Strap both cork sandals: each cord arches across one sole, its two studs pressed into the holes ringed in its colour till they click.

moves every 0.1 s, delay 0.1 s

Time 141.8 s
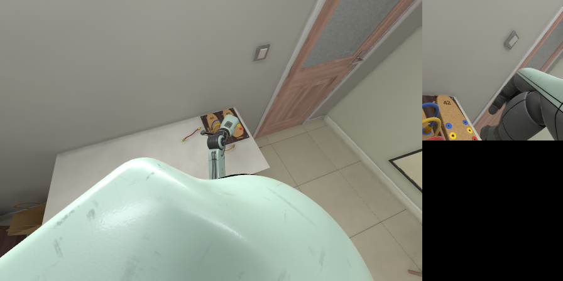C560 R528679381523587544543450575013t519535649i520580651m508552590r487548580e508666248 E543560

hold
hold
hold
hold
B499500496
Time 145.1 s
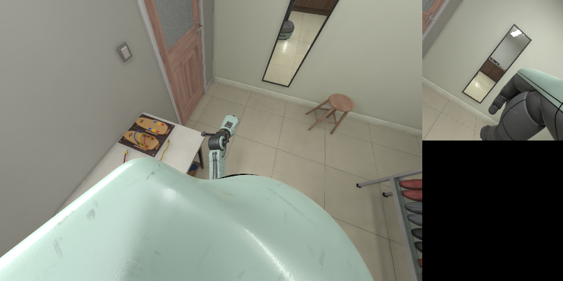C560 R528679380524587543542451576013t519535649i520580651m508552590r487548580e508666247 E543560

R499500500 B500500468
B500500476
R499500500 B500500485
R499500500
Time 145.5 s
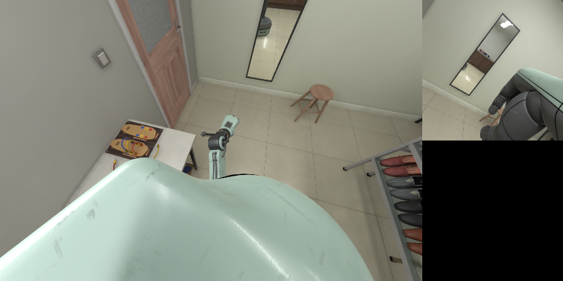C560 R528679380524587543542450576013t519534649i520580651m508552590r487548580e508666247 E543560

B502500501
B505500504
R500500501 B509500506
B513500508
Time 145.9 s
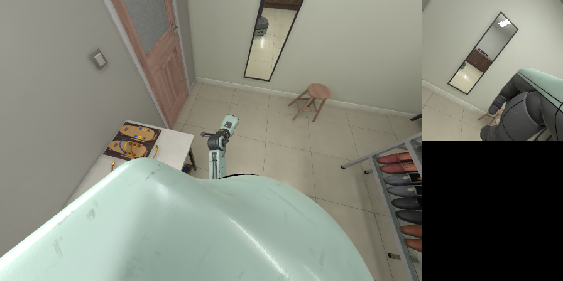C560 R528679380524587544542450576013t519534649i520580651m508552590r487548580e508666247 E543560

B516500510
B519501512
B523501514
B526501514
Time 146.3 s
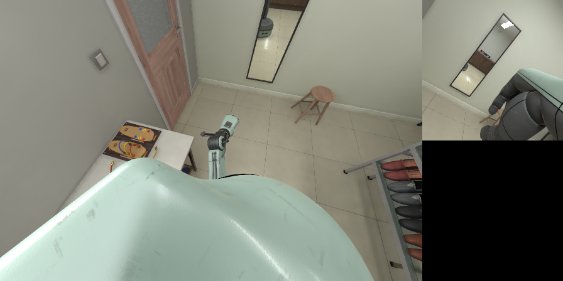C560 R528679380524587543542450576013t519534649i520580651m508552590r487548580e508666247 E543560

B529501515
B533501517
B536501519
B538501521
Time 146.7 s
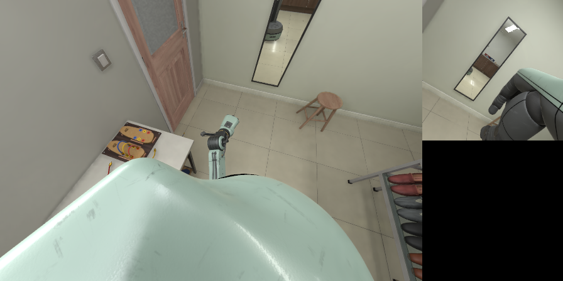C560 R528679380524587544542450576013t519534649i520580651m508552590r487548580e508666247 E543560

B541501524
R499500500 B544501525
B547501527
B549501528
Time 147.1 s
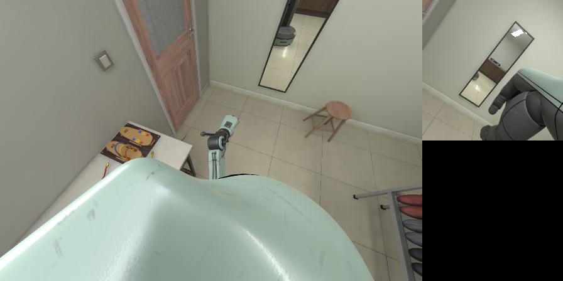C560 R528678380524587544542450576013t519534649i520580651m508552590r487548580e508666247 E543560

B551502530
B553502531
B556502531
B558502532
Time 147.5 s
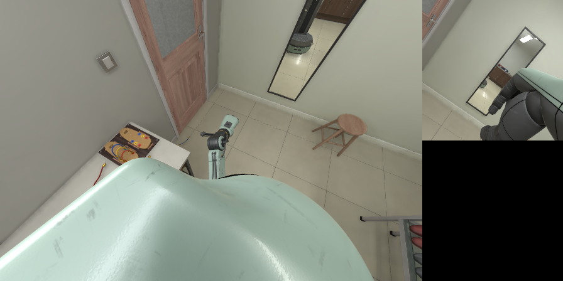C560 R528679380524587543542450576013t519534649i520580651m508552590r487548580e508666247 E543560

B559502534
B561502535
B562502536
B563502537
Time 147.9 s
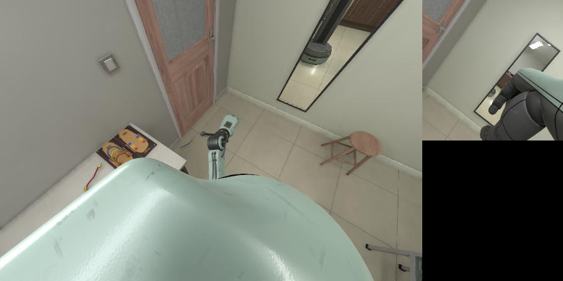C560 R527679380524587543542450576013t519535649i520580651m508552590r487548580e507666247 E543560

B564503537
B566503538
B566503536
B566502536
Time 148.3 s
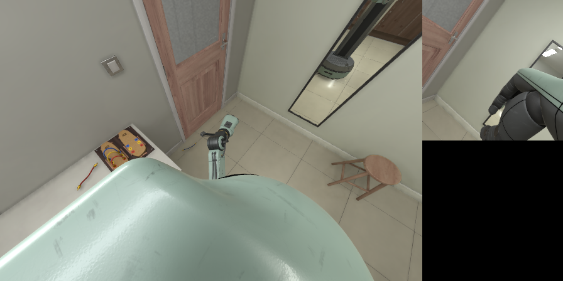C560 R528679380524587543542450576013t519534649i520580651m508552590r487548580e508666247 E543560

B566503537
B567503539
B567503538
B566503537
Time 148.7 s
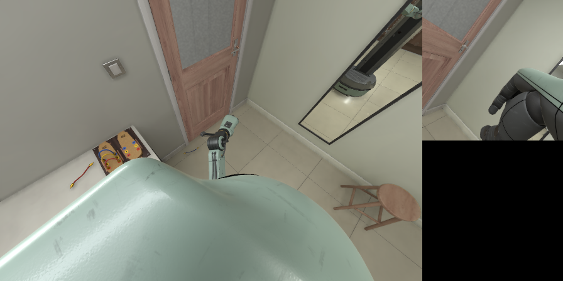C560 R527678380524587543542450576013t519534649i520580651m508552590r487548580e507666247 E543560

B566503537
B566502536
B564502535
B563502536
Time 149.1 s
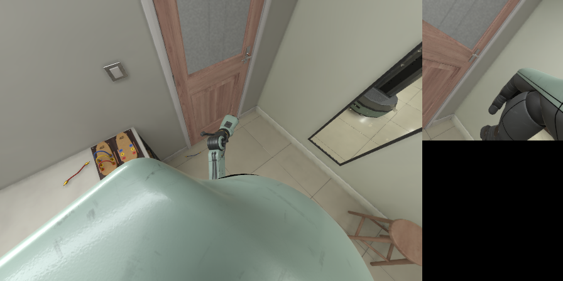C560 R528679380524587543542450576013t519534649i520580651m508552590r487548580e507666247 E543560

B562502535
B561502534
B559502534
B557502533
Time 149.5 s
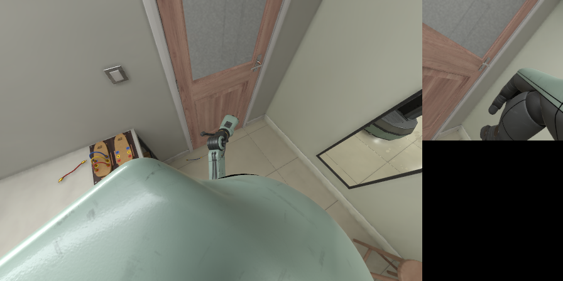C560 R527679380524587543542450576013t519534649i520580651m508552590r487548580e507666247 E543560

B556502531
B554502529
B552502528
B549502527
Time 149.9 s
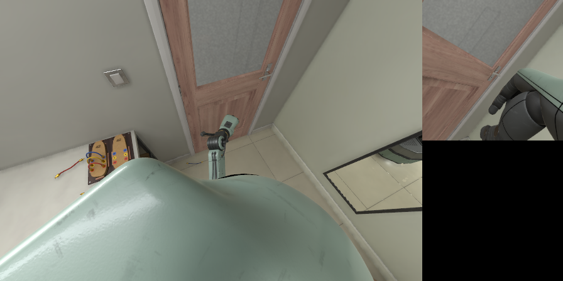C560 R527679380524587543542450576013t519534649i520580651m508552590r487548580e507666247 E543560

B547501525
B544501522
B541501522
B538501521
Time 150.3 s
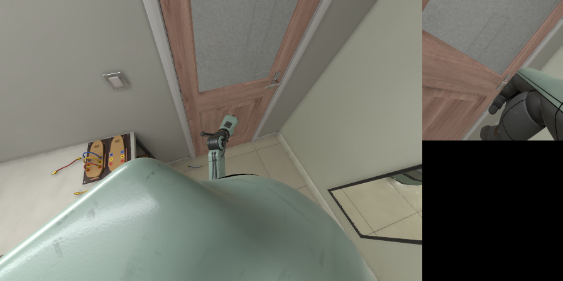C560 R527679380524587543542451576013t519535649i520580651m508552590r487548580e507666247 E543560

B536501519
R501500500 B533501517
B530500515
B526500512
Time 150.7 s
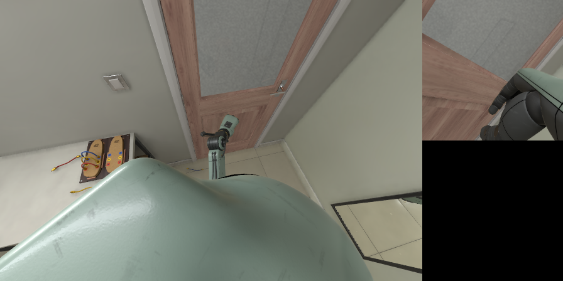C560 R528679380524587543542451576013t519535649i520580651m508552590r487548580e507666247 E543560

R499499499 B523500512
B520500511
B516500509
B512500508
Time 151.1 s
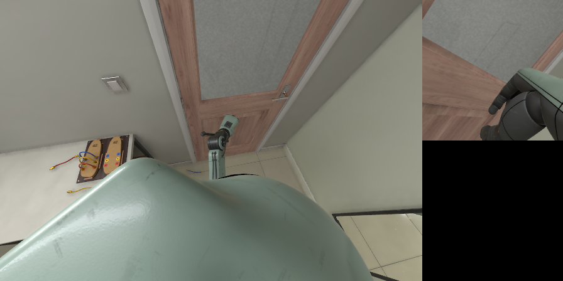C560 R528679380524587543542450576013t519535649i520580651m508552590r487548580e507666247 E543560

B509500507
B506500505
hold
hold
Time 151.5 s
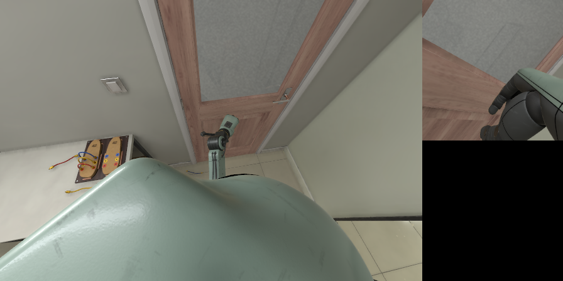C560 R528679380524587543542451576013t519535649i520580651m508552590r487548580e507666247 E543560

hold
Rt501499500i500503501 B500500500
Rt500490501i499513502
Rt500474502i499529501
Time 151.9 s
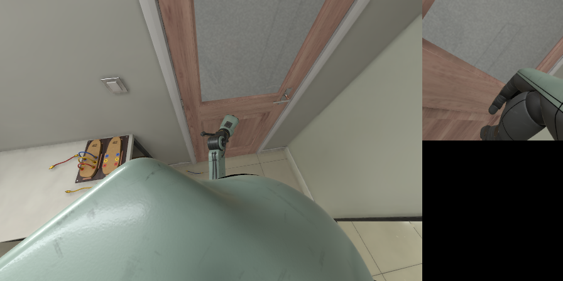C560 R528678380524587543542450576013t519534649i520581652m508552590r487548580e508666247 E543560

Rt500463500i500536497
Rt500465497i500532494
Rt500477496i500518495
Ri500507498
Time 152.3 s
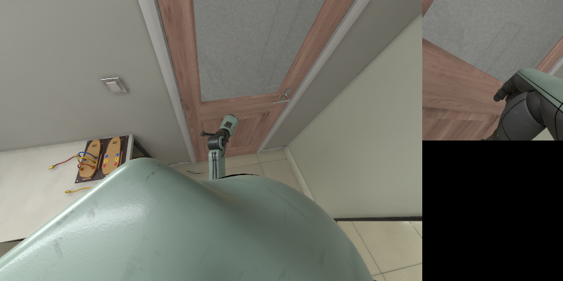C560 R528679380524587543542450576069t519498650i520619650m508552590r487548580e508666247 E543560

hold
hold
Ri500499500
R496504500499498500500t500508501i500496501
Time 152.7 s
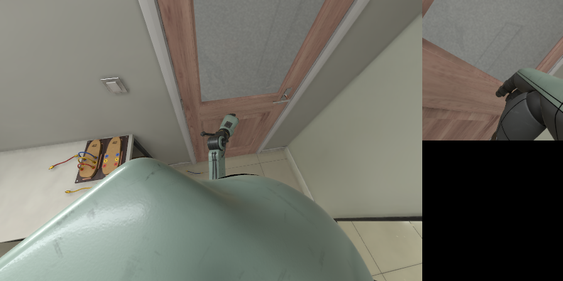C560 R528679380524587543542450576083t519487647i520626648m508552590r487548580e508666247 E543560

R488511501496495501500t501512501i500494502
R479520502493491501500t501513501i500491502
R471527503491487501500t500511500i500489501
R465532503490485502500t500510500i500489500
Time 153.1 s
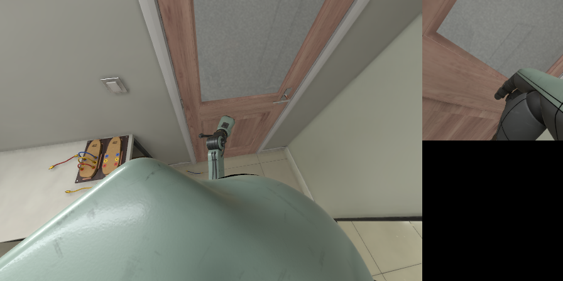C560 R521685381519590539534457584065t520500649i520617650m508552590r487548580e507666248 E543560

R464534504489484502500t500509499i500490500
R464534504489484502500t500510494i500490500
R463533504489484502500t501511486i500490494
R463534504488484502500t502511482i501490488
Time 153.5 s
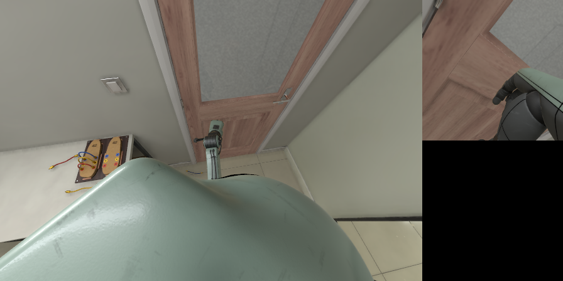C560 R504701382509596527513472595044t520514645i520603650m508552590r487548580e507666251 E543560

R463534504488484502500i502491484
R463534504489484502500t501506494i502491487
R464533504489484503500t500506498i501491492
R468529504490486503500i501491497
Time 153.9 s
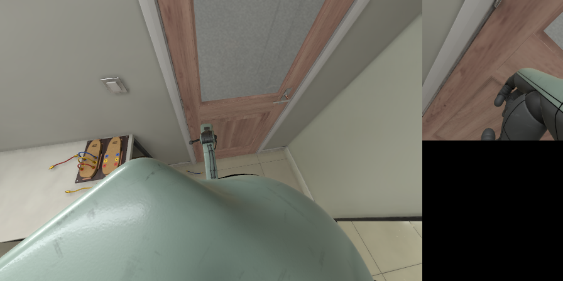C560 R488716383503599511490490599027t522524629i522589632m508552590r487548580e506665261 E543560

R475522503492490502500t500507499
R484514502495493501500i501495500
R493505501t501500499i501495499m500500499r500500499
Rt500496500i500499500m501500500r499500500
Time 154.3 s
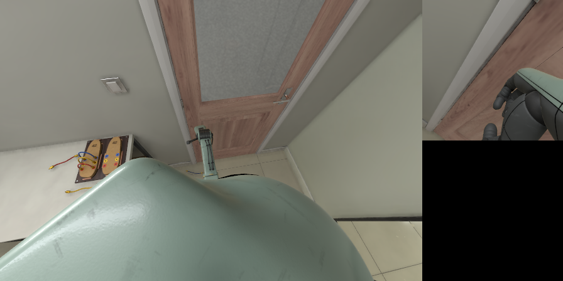C560 R478725383500600500476500597015t522532628i523580630m508552590r487548580e504663270 E543560

Rt500499500m500500501r499500500
R500500500t500503501i500501501m500500501r500500501
R500501500r501500500
R500503500t501504499i501495498m500500498r501500499
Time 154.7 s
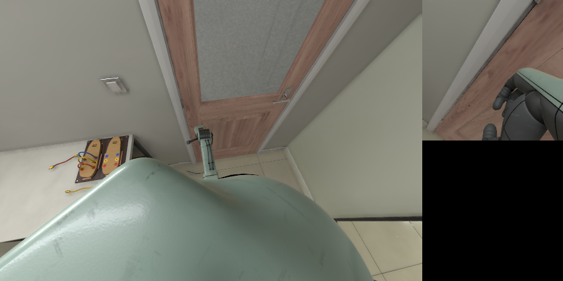C560 R478725383500600500476500597016t522531629i523580631m508552590r486548580e503663270 E543560

R500506500t500501500i500499500m500500499r500500499e500506500
R500509500r499500500e500511500
R500512500i499502501m500500501r500500501e500514500
R500514500e500516500
